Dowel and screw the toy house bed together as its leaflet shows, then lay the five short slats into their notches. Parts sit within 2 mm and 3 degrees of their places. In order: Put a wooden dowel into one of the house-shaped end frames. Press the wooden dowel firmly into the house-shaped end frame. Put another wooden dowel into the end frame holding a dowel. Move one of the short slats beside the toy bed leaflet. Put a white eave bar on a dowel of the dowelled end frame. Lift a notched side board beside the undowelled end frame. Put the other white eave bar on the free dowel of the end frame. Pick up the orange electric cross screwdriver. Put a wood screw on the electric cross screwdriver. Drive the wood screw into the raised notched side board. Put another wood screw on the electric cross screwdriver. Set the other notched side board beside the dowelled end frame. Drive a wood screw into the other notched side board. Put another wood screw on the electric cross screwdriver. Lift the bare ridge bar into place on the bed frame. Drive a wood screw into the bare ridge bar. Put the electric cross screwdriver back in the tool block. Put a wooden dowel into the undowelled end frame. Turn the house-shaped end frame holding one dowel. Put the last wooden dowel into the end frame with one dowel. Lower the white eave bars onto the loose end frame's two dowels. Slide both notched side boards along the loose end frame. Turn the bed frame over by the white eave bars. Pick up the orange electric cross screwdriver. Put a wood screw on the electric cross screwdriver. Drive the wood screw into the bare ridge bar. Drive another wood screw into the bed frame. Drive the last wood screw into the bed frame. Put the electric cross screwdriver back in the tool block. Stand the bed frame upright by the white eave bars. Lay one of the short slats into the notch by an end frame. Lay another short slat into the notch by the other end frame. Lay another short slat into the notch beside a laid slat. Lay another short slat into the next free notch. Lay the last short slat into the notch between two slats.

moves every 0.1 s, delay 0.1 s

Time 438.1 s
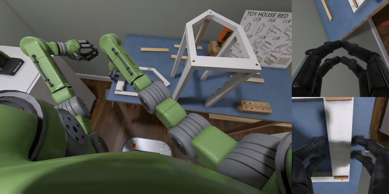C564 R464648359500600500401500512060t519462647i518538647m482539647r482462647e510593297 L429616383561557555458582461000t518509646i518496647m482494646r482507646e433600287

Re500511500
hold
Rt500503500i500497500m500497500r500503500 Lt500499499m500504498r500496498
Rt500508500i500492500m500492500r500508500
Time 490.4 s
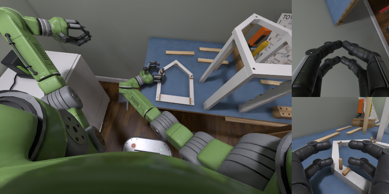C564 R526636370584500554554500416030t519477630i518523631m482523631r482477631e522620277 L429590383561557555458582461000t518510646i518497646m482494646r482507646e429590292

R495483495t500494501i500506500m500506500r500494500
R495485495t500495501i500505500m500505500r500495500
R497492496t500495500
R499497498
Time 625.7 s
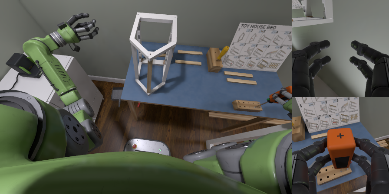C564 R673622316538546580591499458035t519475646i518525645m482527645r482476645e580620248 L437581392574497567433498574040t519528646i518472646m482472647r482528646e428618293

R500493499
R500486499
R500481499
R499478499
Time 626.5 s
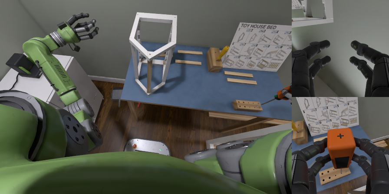C564 R673610316537547580591499458035t518475646i518525645m482527646r482476645e583616249 L437581392574497567433498574040t519528646i518472646m482472647r482528646e428618293

hold
hold
hold
R488488505500498500500 L509506491500502500500t500499500i500502500m500503500r500498500
R476476513500496500500 L520513483500505500500t500494499i500509498m500510498r500491498
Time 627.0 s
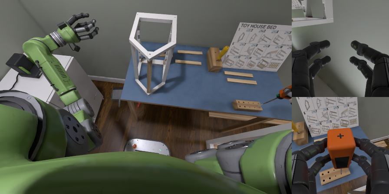C564 R673609316537547580591499458035t518475646i518525645m482527646r482476645e584615249 L437581392574497567433498574040t519528646i518472646m482472647r482528646e428618293

R466467518500495500500 L529520475500508500500t500498500i500503500m500503500r500497500
R459463521501494500500 L533524470500510500500t500501500i500499500m500499500r500501500
R456460522501493500500 L536527467500512500500i500496501m500495501r500504501
R454459521500492500500 L537528466500514500500i500497501
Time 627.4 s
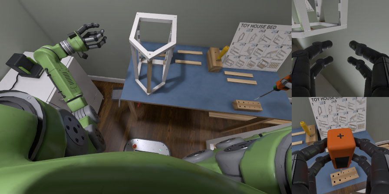C564 R657594325531547583594499465035t518475646i518525645m482527646r482476645e580611252 L451590381582498558442498582035t519526646i518475646m482475646r482525646e436626283

R453460520500491500500 L537529466499515500500
R452460520500491500500i499448465m499447464r499550467 L537529466499517500500
R451461519500491500500i499448465m499447464r499550467 L537528467500519501500
R450461518500491500500i499448465m499447464r499550467 L538527468500521501500
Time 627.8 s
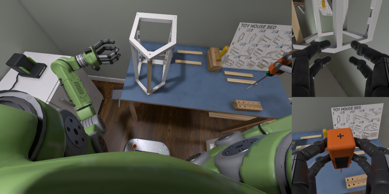C564 R637578334521547586597499477035t518475646i518525645m482527645r482476645e578604256 L467603366592498538461499592038t519527646i518473647m482473647r482527646e443630276

R450462517500490501500i499448465m499447464r499550467e507489519 L539524471499525500500e505501500
R450463516500489501500i499448465m499447464r499550467e508488521 L539521475499527500500
R450463516500489500500i499448465m499447464r499550467e504483521 L537514483500525501500
R449464515500489500500i499448465m499447464r499550467e502481523 L534507489500522501500e505497524
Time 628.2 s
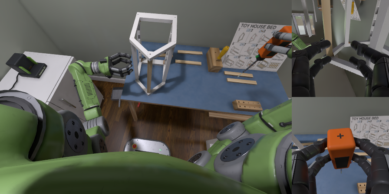C564 R615563342509547588600499491035t518475646i518525645m482527645r482476645e579598264 L484614353600499505495500600038t519527646i518473647m482473647r482527646e446629280

R447465513500489500500i499448465m499447464r499550467e501481524 L529503493499515501500
R447464512500488500500i499448465m499447464r499550467e499478526 L524500495500507501500
R446464511501488500500i499448465m499447464r499550467e497476527 L513498497
R446466510501487501500i499448465m499447464r499550467e493476525 L504500498500501500500e501501501
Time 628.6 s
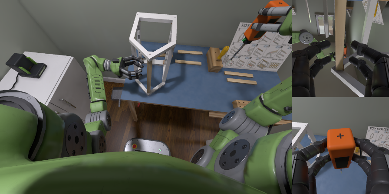C564 R595549348496547588600499505035t518475646i518525645m482527645r482476645e579591272 L495615350599500487513500599038t519527646i518473647m482473647r482527646e448629284

R445467509500486501500i499448465m499447464r499550467e491474525 Le500503502
R445468509500486500500i499448465m499447464r499550467e488473525 L499499499e500501502
R445469509500485500500i499448465m499447464r499550467e484473521 Le500501501
R444471507501484500500i499448465m499447464r499550467e482474518 Le500502501
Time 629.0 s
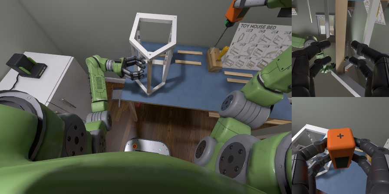C564 R568534354477547585596499527035t518475646i518525645m482527645r482476645e573578285 L497615350599500486514500599038t519527646i518473647m482473647r482527646e448630284

R443472504501483500500i499448465m499447464r499550467e481476517 Le500502501
R442474503501482500500i499448465m499447464r499550467e481477517 Le500501502
R441476501501480501500i499448465m499447464r498550467e481479517 Le500501502
R441480499500477501500i499448465m499447464r498550467e482481517 Le500502501
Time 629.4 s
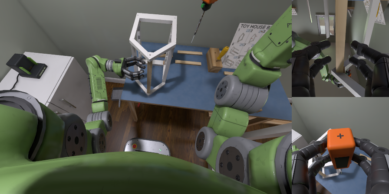C564 R546525356459548578588499548035t518475646i518525645m482527645r482476645e567569290 L497615350599500486514500599038t519527646i518473647m482473647r482527646e448630284

R441487496500474500500i499448465m499447464r498550467
R444493493501471500500t500539478i499448466m499447465r498550468
R452503489501469501500i498448466m499447465r498550468 Le501496499
R462513486501468501500i498448465m498447464r498550467
